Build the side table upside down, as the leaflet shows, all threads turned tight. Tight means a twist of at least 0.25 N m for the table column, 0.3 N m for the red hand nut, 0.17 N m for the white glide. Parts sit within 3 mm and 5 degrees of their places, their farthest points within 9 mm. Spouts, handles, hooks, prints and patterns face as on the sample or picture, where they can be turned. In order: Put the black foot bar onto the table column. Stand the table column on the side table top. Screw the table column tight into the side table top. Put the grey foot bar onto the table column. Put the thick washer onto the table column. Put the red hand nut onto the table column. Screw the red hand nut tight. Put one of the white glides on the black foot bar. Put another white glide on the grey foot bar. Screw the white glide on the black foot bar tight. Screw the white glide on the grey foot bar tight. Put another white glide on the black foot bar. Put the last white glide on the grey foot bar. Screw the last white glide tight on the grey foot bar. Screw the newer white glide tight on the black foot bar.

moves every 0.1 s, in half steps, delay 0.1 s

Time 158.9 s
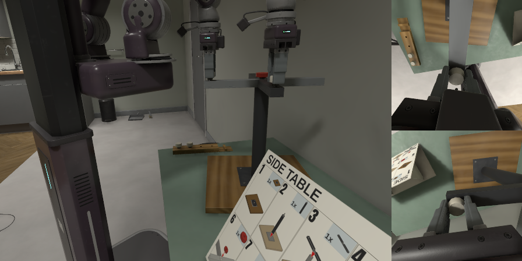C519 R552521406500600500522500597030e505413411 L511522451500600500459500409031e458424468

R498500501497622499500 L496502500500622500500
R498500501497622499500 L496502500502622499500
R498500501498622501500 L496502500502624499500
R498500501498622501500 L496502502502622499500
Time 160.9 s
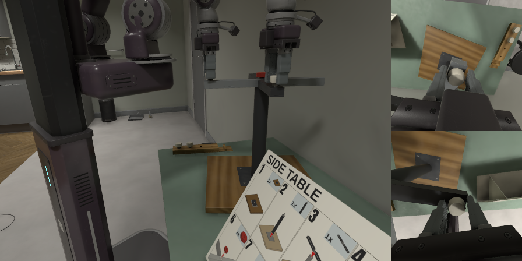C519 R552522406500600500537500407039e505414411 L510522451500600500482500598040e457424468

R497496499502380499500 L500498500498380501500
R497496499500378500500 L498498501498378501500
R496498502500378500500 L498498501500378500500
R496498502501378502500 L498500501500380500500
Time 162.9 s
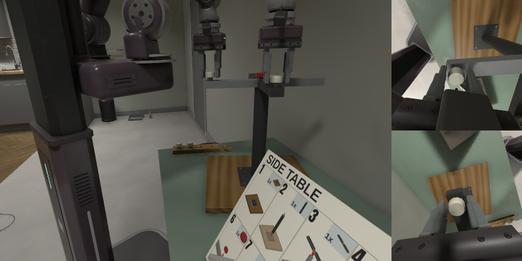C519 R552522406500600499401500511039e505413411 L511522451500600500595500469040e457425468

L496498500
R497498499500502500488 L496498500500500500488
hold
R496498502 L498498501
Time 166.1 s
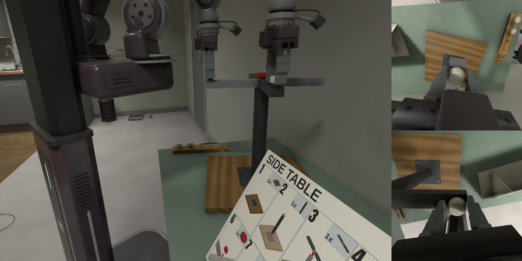C519 R552522406500600500513500401040e506414411 L511523451500600500506500600039e457425468

R496498500500450500500 L497498499500450500500
R496498502500406500500 L498498501500406500500
R498498501502384499500 L498496501500384500500
R498498501502380499500 L496498502500380500500
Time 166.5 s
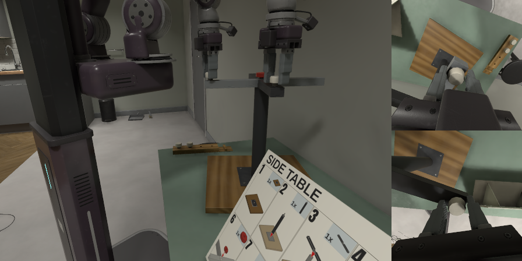C519 R552522406500600500565500424040e506414411 L511522451500600501451499587039e458425468

R498498501502378499500 L498498501499378498500
R496498502500378500500 L498498501499378498500
R498498501500380500500 L497498499498380501500
R497498499500380500500 L496498500498380501500
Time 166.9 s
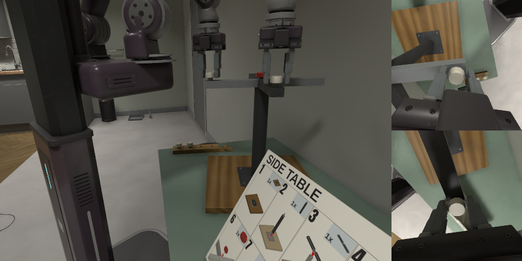C519 R552522406500600499600500502040e506413411 L511522451500600500401500517039e457425468

R497498499501378502500 L498498501498378501500
R496498502501380502500 L498498501500380500500
R498498501502380499500 L498500501500380500500
R498498501502380499500 L496500502498380501500
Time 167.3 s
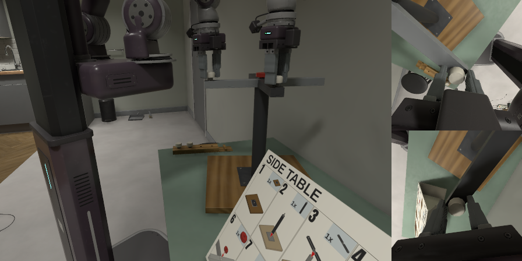C519 R552522406500600500561500579040e506413411 L511522451500600501425501434039e457425468

R497498499500380500500 L496498502498378501500
R496498502500380500500 L498498501498380501500
R496498502501380502500 L497498499500380500500
R498498501501380502500 L497498499500380500500
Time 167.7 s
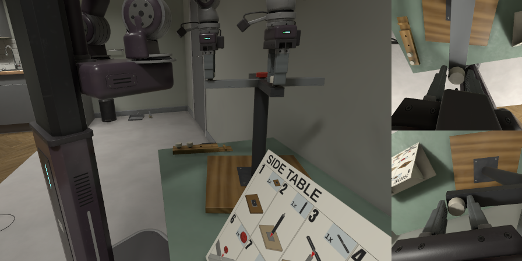C519 R552522406500600500477500597040e506413411 L511522451500600500504500400039e457425468

R498498501500378500500 L498498501498378501500
R497498499502378499500 L498498501498380501500
R497498499502378499500 L496498502500378500500
R498498501500388500500 L497500499500388500500
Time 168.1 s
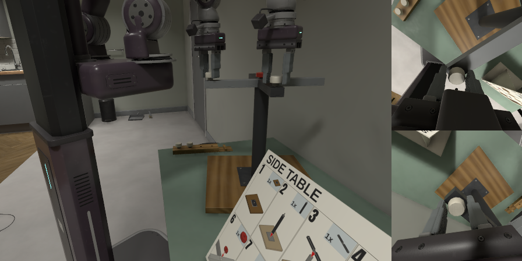C519 R552522406500600500410500543040e506413411 L511522451500600501580501441039e457425468

R498498501500428500500 L497500499500428500500
L498498501
R498498501500496500500 L498498501499496498500
hold
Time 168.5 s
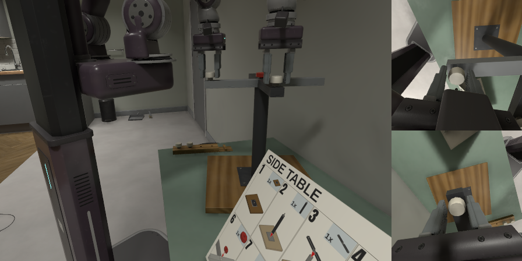C519 R552522406500600500401500512040e506413411 L511522451500600501595501469039e458425468

hold
R496498500500502500488 L496498502500502500489
hold
L496498502500500500500
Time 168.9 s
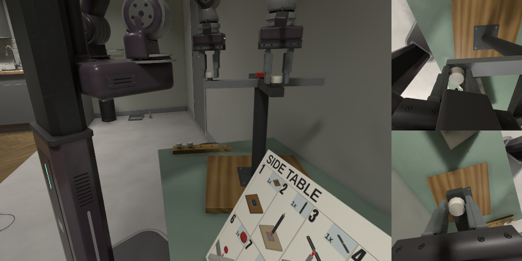C519 R552522406500600500401500513031e506413411 L511522451500600500595500468031e457425468

hold
R498498501499508498500 L496498502500508500500
R498498501499548498500 L496498502500550500500
R498498501500594500500 L496498502500594500500
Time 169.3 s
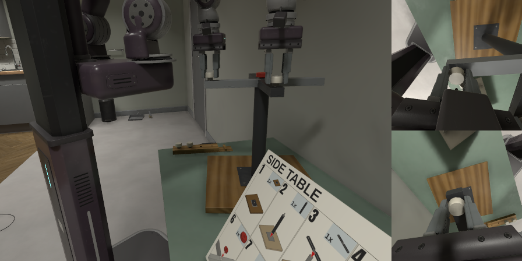C519 R552522406500600500404500527031e506413411 L511522451500600500589500455031e457425468

R498498501498616501500 L496498502502616499500
R496498502497620499500 L496498502502620499500
R496498500497620499500 L496498500500620500500
R496498500499620498500 L496498500500620500500
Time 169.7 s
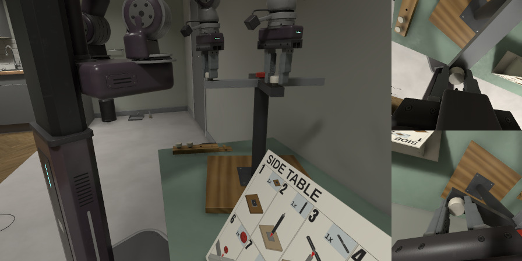C519 R552522406500600500459500591031e506413411 L511523451500600500523500403031e457425468

R498498501499620498500 L496498502502620499500
R497498499498620501500 L496498502502622499500
R497498499498620501500 L496498502502620499500
R497498499497622499500 L496498502502622499500
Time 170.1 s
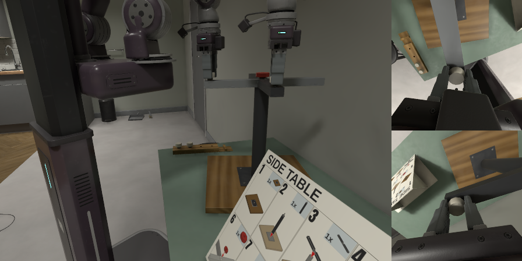C519 R552522406500600500544500590031e506413411 L511523451500600500439500421031e457425468

R496498500497622499500 L496498502502622499500
R496498500498620501500 L496498502502620499500
R496498500498620501500 L498498501501620497500
R497498499498620501500 L498498501501620497500
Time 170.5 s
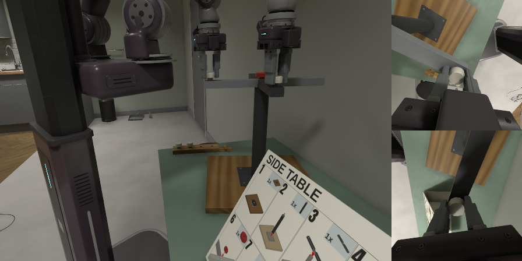C519 R552522406501600500598499522031e505413411 L511523451499600500400499497031e458425468

R496498500498620501500 L496498502501622497500
R496498500498620501500 L496498500501620497500
R496498500498622501500 L497498499501622497500
R496498502498620501500 L497498499501620497500
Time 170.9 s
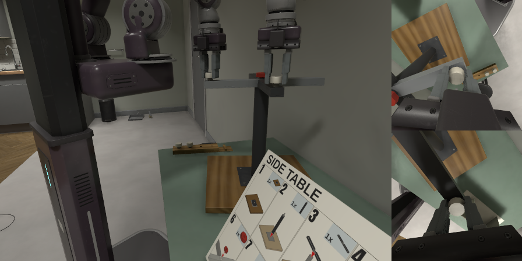C519 R552522406501600500578500437031e505413411 L511523451499600500436499577031e458425468

R496498502498620501500 L496498500499620498500
R498498501498614501500 L496498500499614498500
R498498501500572500500 L496498500500572500500
R496498500500526500510 L496498500500526500509
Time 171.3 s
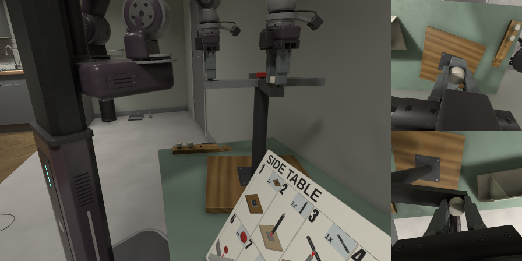C519 R552522406500600500516500401031e506413411 L511523451500600500504500600031e457425468

R496498500500504500509
hold
R498498501500500500500
R498498501500492500500 L500498500500492500500
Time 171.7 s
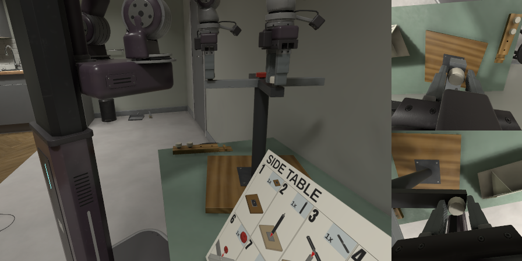C519 R552522406500600500513500401040e506413411 L511523451500600500506500600040e457425468

R498498501500450500500 L498498501500452500500
R498496501500406500500 L498500501500406500500
R498496501500384500500 L496500502499384498500
R498496501500380500500 L496498502499380498500
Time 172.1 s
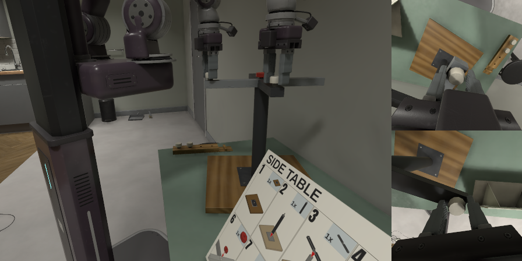C519 R552522406500600500565500424040e506413411 L511523451500600500451500587040e457425468

R497498499502380499500 L498498501500378500500
R497498499503378501500 L498498501498378501500
R498498501501378502500 L497498499498378501500
R498498501500378500500 L497498499498380501500
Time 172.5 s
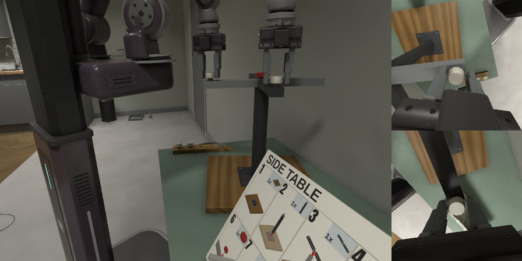C519 R552522405500600500600500503040e506413411 L511523451500600500401500517040e457425468

R496498502502380499500 L498498501500380500500
R496498502502380499500 L496498502500378500500
R498498501500378500500 L496498500498378501500
R497498499500378500500 L498498501498378501500
